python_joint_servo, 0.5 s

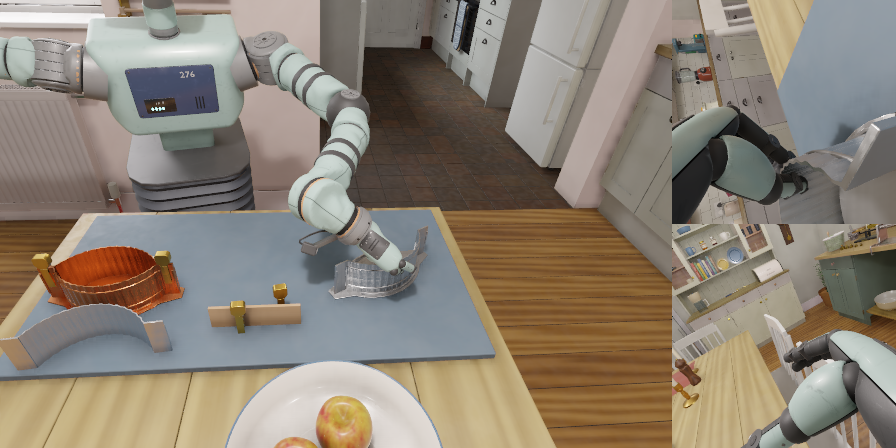R joints -48 93 90 144 78 -71 166, 453 -313 342, 74 55 -38, 57 -82 -7, 81, tips 13 -10 103, 18 89 104, 3 90 105. L joints 88 44 -69 60 70 -116 79, 691 349 74, -30 64 -71, -92 -38 4, 0, tips 12 -29 105, 18 -40 105, 3 -43 105. Torso joints 137. Base. Camera 1166 67 562, -76 25 -59, 30 95 3
right.servo_j([-0.836, 1.622, 1.575, 2.517, 1.358, -1.233, 2.906])
right.gripper.move(0.081)
right.move_thumb(0.013, -0.010, 0.103)
right.move_index(0.018, 0.089, 0.104)
right.move_middle(0.003, 0.090, 0.105)
left.servo_j([1.539, 0.770, -1.204, 1.040, 1.223, -2.027, 1.380])
left.gripper.move(0.000)
left.move_thumb(0.012, -0.029, 0.105)
left.move_index(0.018, -0.040, 0.105)
left.move_middle(0.003, -0.043, 0.105)
torso.move(0.137)
base.move(0.000, 0.000, 0.000)

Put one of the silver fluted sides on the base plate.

right.servo_j([-0.835, 1.621, 1.576, 2.518, 1.359, -1.233, 2.905])
left.servo_j([1.551, 0.781, -1.191, 1.057, 1.243, -2.059, 1.384])
left.gripper.move(0.027)
left.move_thumb(0.013, -0.015, 0.104)
left.move_index(0.018, -0.060, 0.105)
left.move_middle(0.003, -0.059, 0.105)
